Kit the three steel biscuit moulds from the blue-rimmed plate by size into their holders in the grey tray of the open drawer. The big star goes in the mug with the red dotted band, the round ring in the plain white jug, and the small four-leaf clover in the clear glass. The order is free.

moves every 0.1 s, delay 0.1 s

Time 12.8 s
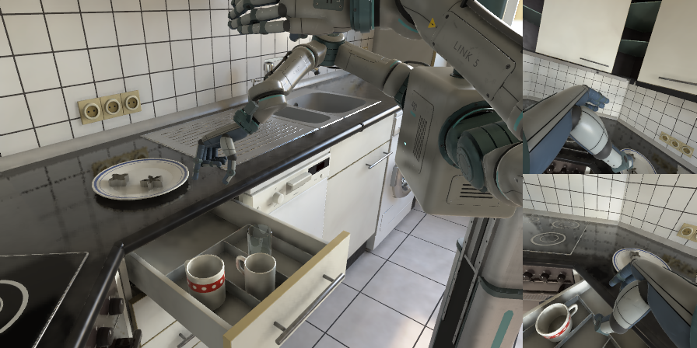C526 R469589436488586451403500525035t515510622i515585623m506536586r492532578l482532570e547529525 L503505402442543570581537545093t515510622i521397619m504395623r487394619l472398598e578537307

R463500536496497501500e505514510
R463499536497497501500e501513505
R463500537497497501500
R464502537497497501500
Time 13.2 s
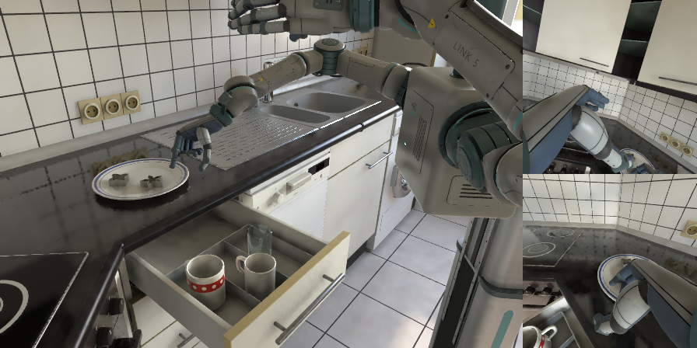C526 R453589452489582443402500520035t515510622i515585623m506536586r492532578l482532570e549536530 L503505402442543570581537545093t515510622i521397619m504395623r487394619l472398598e577537307

R465506534497497501500
R468511531497497501500
R475513525497498501500
R484512516498498501500
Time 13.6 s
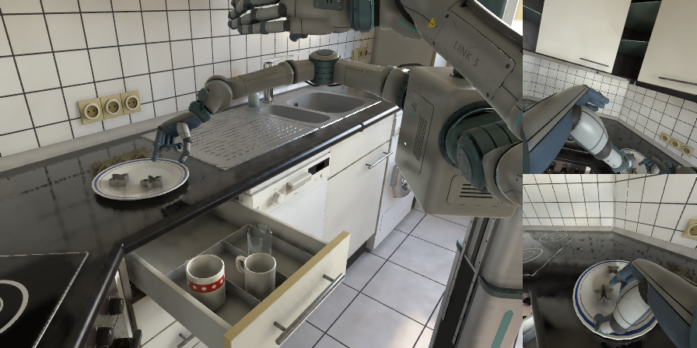C526 R438592468491579439401500516035t515510622i515585623m506536586r492532578l482532570e546544528 L503505402442543570581537545093t515510622i521397619m504395623r487394619l472398598e577537307

R492508509
R497503503
hold
hold
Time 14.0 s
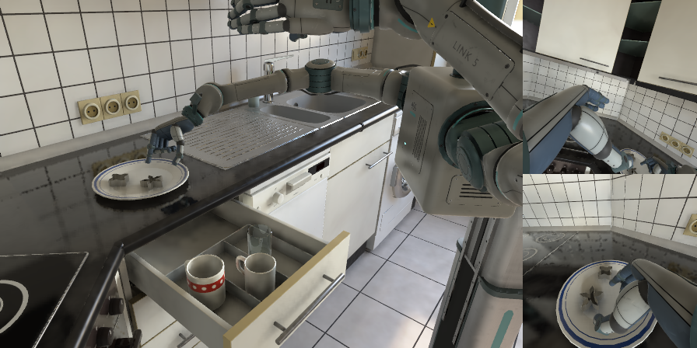C526 R433595472491578438401500514035t515510622i515585623m506536586r492532578l482532570e544549526 L503505402442543570581537545093t515510622i521397619m504395623r487394619l472398598e577536307

R499501499t500499500i500501500
R496507494
R494514487
R493517485
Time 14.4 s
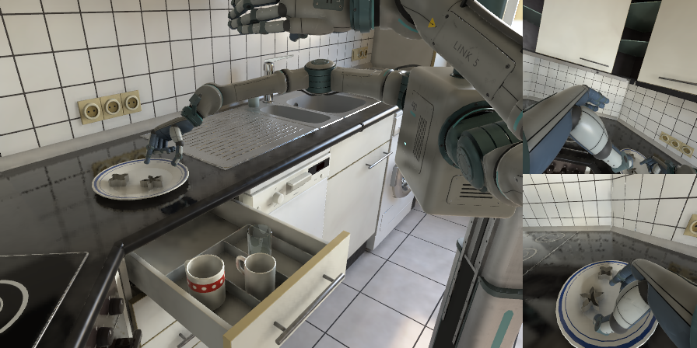C526 R432596471491578438401500514036t515510622i515586623m506536586r492532578l482532570e543550525 L503505402442543570581537545093t515510622i521397619m504395623r487394619l472398598e577537307

R494516487500501500500
R496514490
R499512492
R500506495
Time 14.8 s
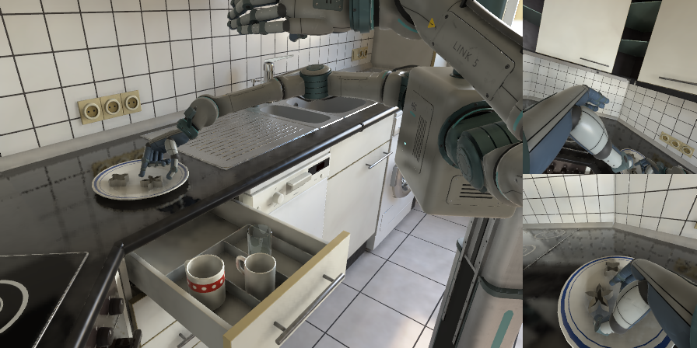C526 R430604466491578438401500515037t515510622i515586623m506536586r492532578l482532570e540553520 L503505402442543570581537545093t515510622i521397619m504395623r487394619l472398598e577537307

hold
hold
Rt500505500i500493500
Rt500511500i500487500
Ri500487500
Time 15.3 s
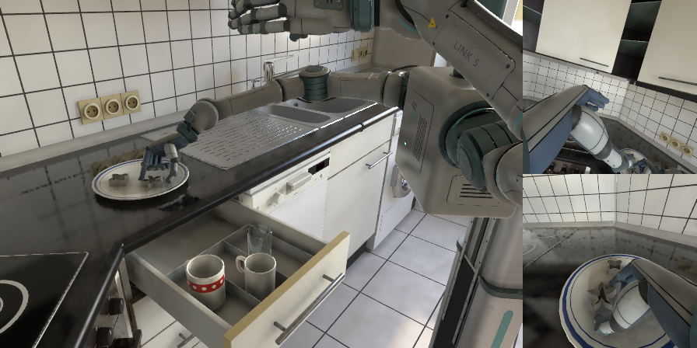C526 R430605464491578438401500515035t515511622i515585623m506536586r492532578l482532570e539553519 L503505402442543570581537545093t515510622i521397619m504395623r487394619l472398598e577537307

Ri500487500
Rt500494500i500498500
Rt500499499i501495499m500500499r500499499l501500499
Rt500506498i501492499m500498496r500499496l502499496
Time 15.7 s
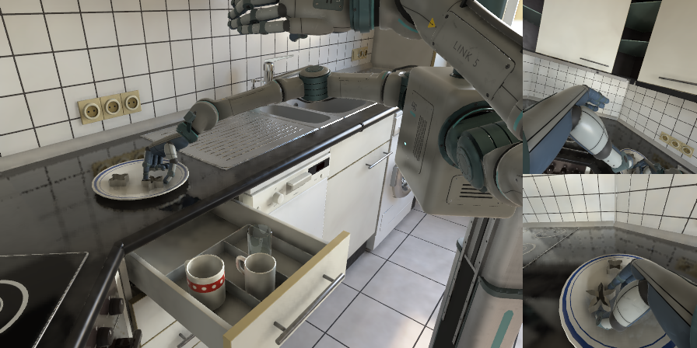C526 R430605464491578438401500515024t515516622i515574623m506536586r492532578l482532570e539553519 L503505402442543570581537545093t515510622i521397619m504395623r487394619l472398598e577537307

Rt500511498i501492499
Rt501512498i501490499m500498496r500499496l502499496
Rt501512498i501488499m501498496r500499496l502499496
Rm501499496r500499496l501499496
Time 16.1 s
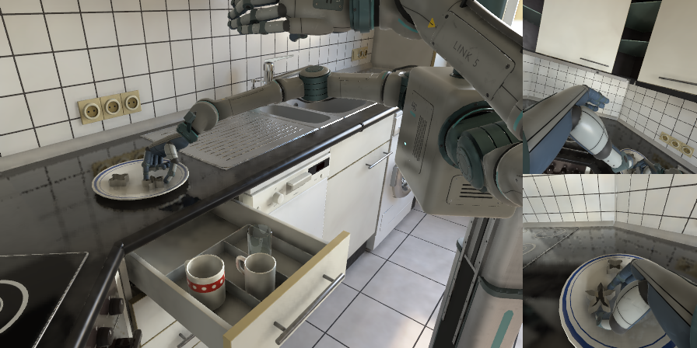C526 R430605464491578438401500515022t515517621i515573623m506534583r492531574l483531566e539553519 L503505402442543570581537545093t515510622i521397619m504395623r487394619l472398598e577537307

Rm500499496r500499496l501499496
Rt501512498m500499496r500499496l501500497
R500499500m500499496r500499496l501500497
R500490499m500499496r500499496
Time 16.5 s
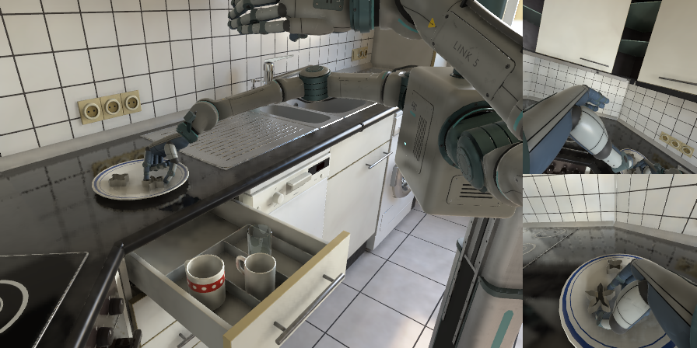C526 R430605464491578438401500515021t515517622i515573623m507533577r492529570l483530561e539553519 L503505402442543570581537545093t515510622i521397619m504395623r487394619l472398598e577537307

R502478496501500500500m500499496r500499496l500501498
R508469488503500499500
R515466479505500499500m500500497r500500496l500501499
R521476469505500499500
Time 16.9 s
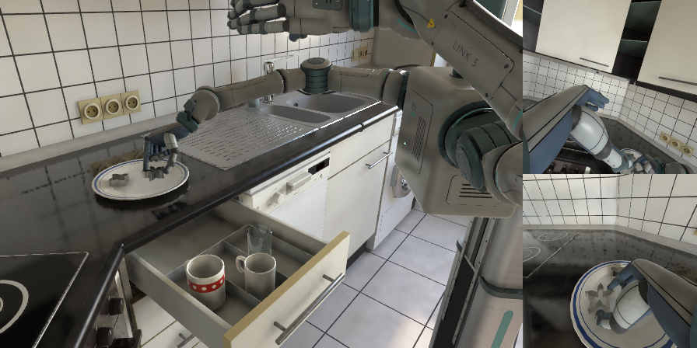C526 R432595461491579440401500515021t515517622i515573623m507532573r492528566l483530558e540548520 L503505402442543570581537545093t515510622i521397619m504395623r487394619l472398598e577537307

R525489461504500499500
R527498456504500499500m500501498l501500500
R528500456505500499500
R528500456509500498500
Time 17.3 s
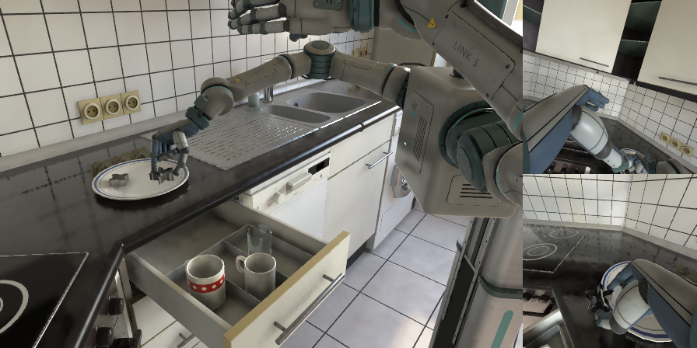C526 R443590444492583445401500515021t515517622i515573623m507532570r492528565l483531557e540536519 L503505402442543570581537545093t515510622i521397619m504395623r487394619l472398598e577537307

R528500456514500498500
R528500455516500498500
R528500454517500497500
R527502455516500497500
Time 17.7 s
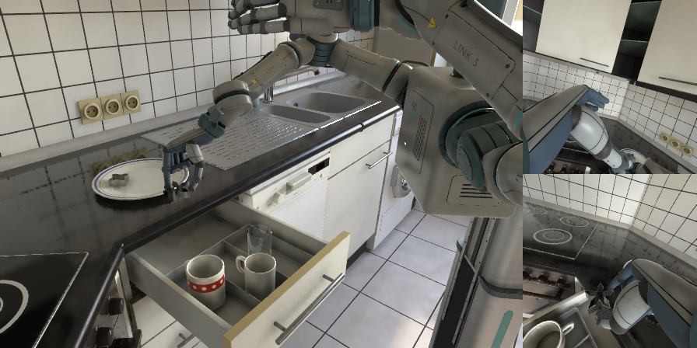C526 R456591425494593463401500515021t515517622i515573623m507533570r493528564l483531557e538525507 L503505402442543570581537545093t515510622i521397619m504395623r487394619l472398598e577536307

R527505456516500497500
R525511459517500497500
R522518464517500497500
R516525472517500497500
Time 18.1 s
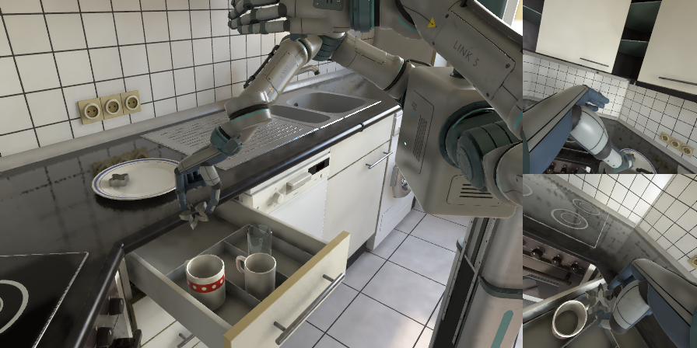C526 R467594407499599488401500515021t515517622i515573623m507533570r493528564l483531557e536518484 L503505402442543570581537545093t515510622i521397619m504395623r487394619l472398598e577536307

R510529481517500498500
R505526490513500498500
R502520496508500499500
R500511499504500500500
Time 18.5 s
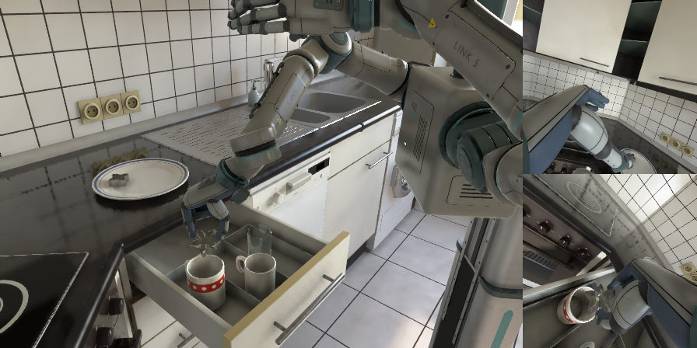C526 R472605401502600510401501515021t515517622i515573623m507533570r493528564l483531557e536522464 L503505402442543570581537545093t515510622i521397619m504395623r487394619l472398598e577536307

hold
hold
hold
R499507501
R498514502
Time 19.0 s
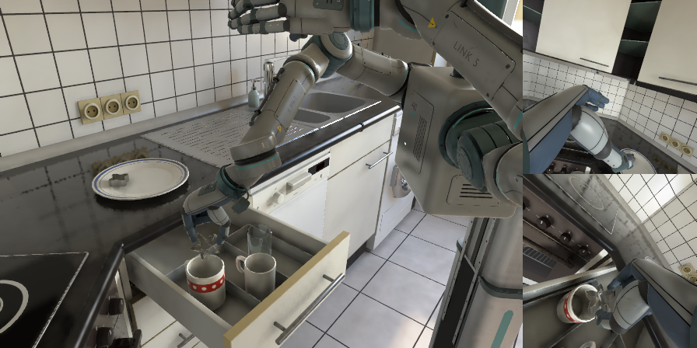C526 R472607401502599512401500515021t515517622i515573623m507533570r493528564l483531557e536524461 L503505402442543570581537545093t515510622i521397619m504395623r487394619l472398598e577537307

R498516501
R498515501
R500514500
R501514500
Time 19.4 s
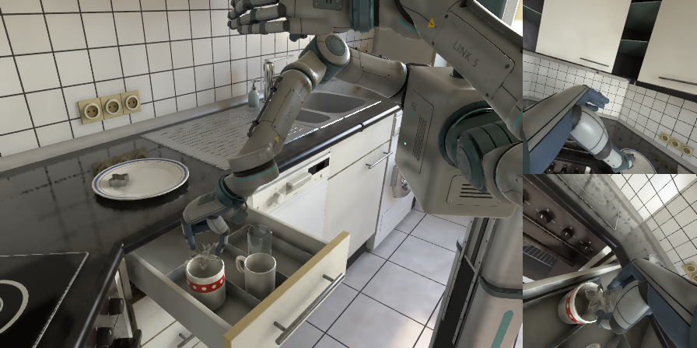C526 R471614401502599512401500515021t515517622i515573623m507533570r493528564l483531557e535527461 L503505402442543570581537545093t515510622i521397619m504395623r487394619l472398598e577537307

R500513500e497510500
R499511500t501509499i501491499e496511502
R500507500t500503500i500497500
R500503500t500499500i500501500r500500499
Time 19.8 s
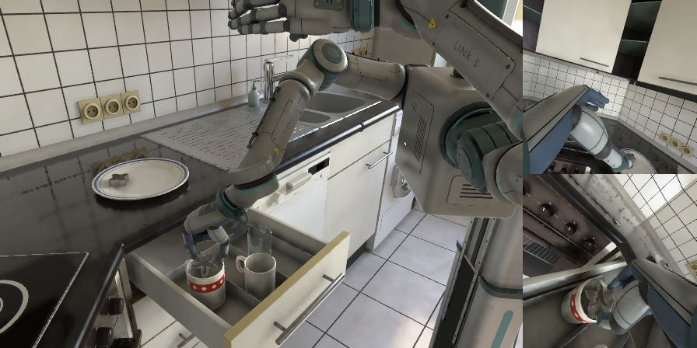C526 R471619401502599512401500515021t515517622i515573623m507533570r493528564l483531557e534532460 L503505402442543570581537545093t515510622i521397619m504395623r487394619l472398598e577537307

Rt500497500i500503500r500500499
Rt500495500i500505500r499500500
Rt500492500i500511500m500500506r500500504l500500506
Rt500497500i500508500m500501506r499502509l500500505
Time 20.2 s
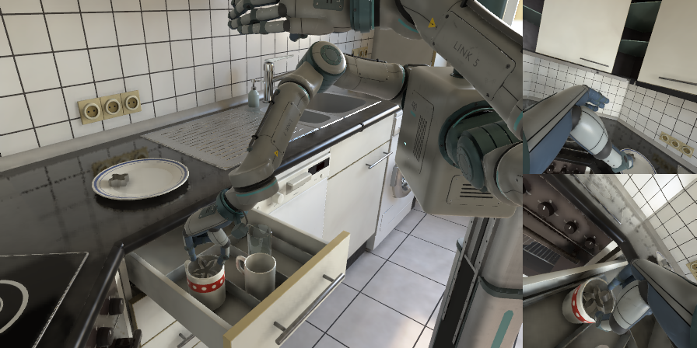C526 R471620401502599512401500515026t515513622i515576623m507533570r493528564l483531557e533532460 L503505402442543570581537545093t515510622i521397619m504395623r487394619l472398598e577536307

Rt500501500i500504500m500502510l499501509
Rm499503509r499501504l500501505
Rm499503508r500501503l500501504
Rt500501500m500501503r500501503l500501502
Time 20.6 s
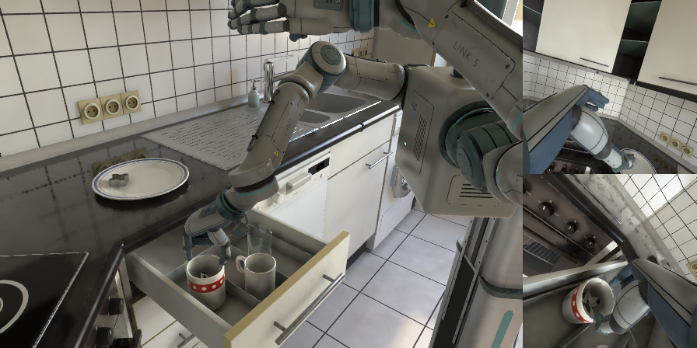C526 R471620401502599512401500515033t515511622i515583623m507534580r492530573l482531565e533532460 L503505402442543570581537545093t515510622i521397619m504395623r487394619l472398598e577536307

Rm500501503r500501503l500501502
Rr500501503l500501502
Rl500501504
Rm500500502
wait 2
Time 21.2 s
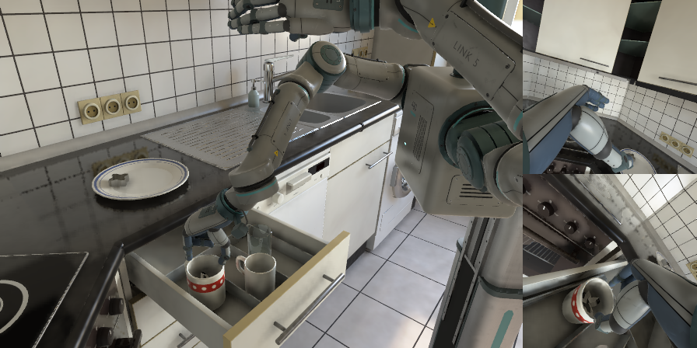C526 R471620401502599512401500515032t515512622i515583623m506536586r492532578l482533570e533532460 L503505402442543570581537545093t515510622i521397619m504395623r487394619l472398598e577536307

R500488500499500500500l500500501
R500474501498501501500t500499500
R501462502493505503500
R501456502488508504500i500501500
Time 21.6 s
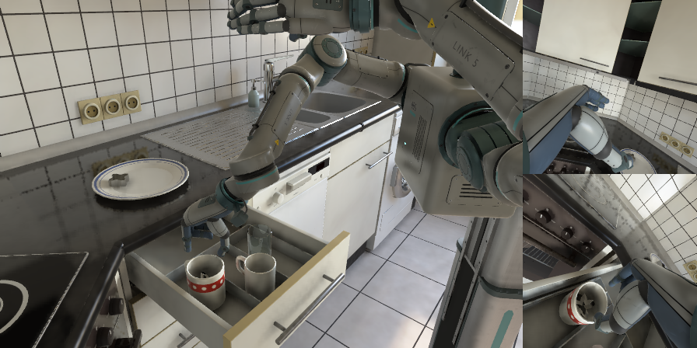C526 R471613401501600509401499516033t515512622i515583623m506536586r492532578l482533570e534529462 L503505402442543570581537545093t515510622i521397619m504395623r487394619l472398598e577536307

R499458504486508505500t500499500
R496465508486509506500t500499500i500502500
R491472514485509506500
R485478521485509506500t500498500
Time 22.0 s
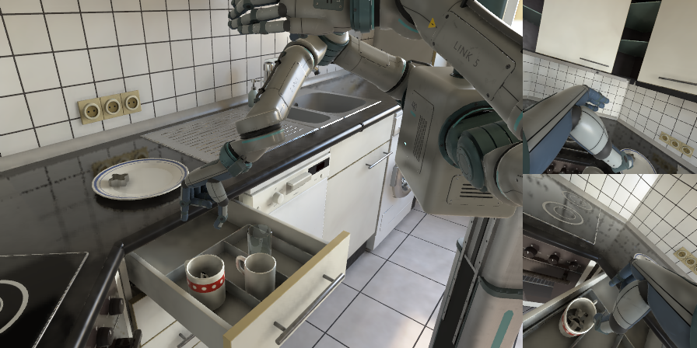C526 R469595403492599488405496530034t515511622i515584623m506536586r492532578l482532570e536519472 L503505402442543570581537545093t515510622i521397619m504395623r487394619l472398598e578537307

R479484529485509506500i500501500
R474490535486509506500t500498500i500501500
R470495539486509506500
R469499539486509505500t500499500i500502500
